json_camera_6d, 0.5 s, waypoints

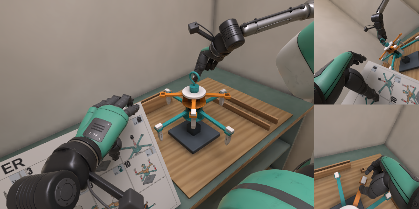R 142 -110 744, -32 74 59, 17 -57 80, 21, tips 14 21 124, 15 70 126, 7 43 70, -10 41 62, -21 40 56. L -72 58 450, 8 22 97, -32 93 -18, 96, tips 15 12 123, 21 -106 124, 4 -106 125, -13 -107 122, -28 -104 102. Base. Camera 565, -9 -81 -57
{"right": {"position": [0.142, -0.110, 0.744], "rotation": [-0.930, -0.363, -0.055, 0.175, -0.570, 0.803], "gripper": 0.021, "thumb": [0.014, 0.021, 0.124], "index": [0.015, 0.070, 0.126], "middle": [0.007, 0.043, 0.070], "ring": [-0.010, 0.041, 0.062], "little": [-0.021, 0.040, 0.056]}, "left": {"position": [-0.072, 0.058, 0.450], "rotation": [0.944, 0.297, -0.145, -0.321, 0.929, -0.184], "gripper": 0.096, "thumb": [0.015, 0.012, 0.123], "index": [0.021, -0.106, 0.124], "middle": [0.004, -0.106, 0.125], "ring": [-0.013, -0.107, 0.122], "little": [-0.028, -0.104, 0.102]}, "base": [0.000, 0.000, 0.000]}

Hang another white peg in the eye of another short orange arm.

{"right": {"position": [0.127, -0.127, 0.734], "rotation": [-0.938, -0.332, -0.099, 0.118, -0.574, 0.810], "gripper": 0.021, "thumb": [0.015, 0.022, 0.124], "index": [0.015, 0.071, 0.126], "middle": [0.006, 0.043, 0.073], "ring": [-0.010, 0.040, 0.066], "little": [-0.021, 0.039, 0.060]}, "left": {"position": [-0.072, 0.058, 0.450], "rotation": [0.944, 0.297, -0.145, -0.321, 0.929, -0.184], "gripper": 0.096, "thumb": [0.015, 0.012, 0.123], "index": [0.021, -0.106, 0.124], "middle": [0.004, -0.106, 0.125], "ring": [-0.013, -0.107, 0.122], "little": [-0.028, -0.104, 0.102]}, "base": [0.000, 0.000, 0.000]}
